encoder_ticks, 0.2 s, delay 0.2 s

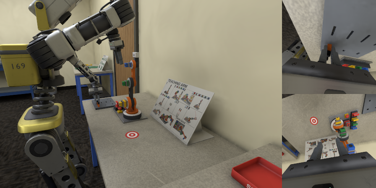R joints 117 3 -93 93 -74 87 -91, 383 70 1145, 20 0 -98, 0 100 -1, 44. L joints 62 80 -113 74 -40 53 52, 288 461 780, 0 -50 -86, 100 0 0, 13. Torso joints 465. Base. Camera 114 -857 1242, 38 88 -29, 92 -40 -1
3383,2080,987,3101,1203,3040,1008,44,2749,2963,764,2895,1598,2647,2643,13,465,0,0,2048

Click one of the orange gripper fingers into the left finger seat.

3383,2080,987,3101,1203,3040,1008,44,2820,3056,803,3029,1477,2690,2772,0,465,0,0,2048
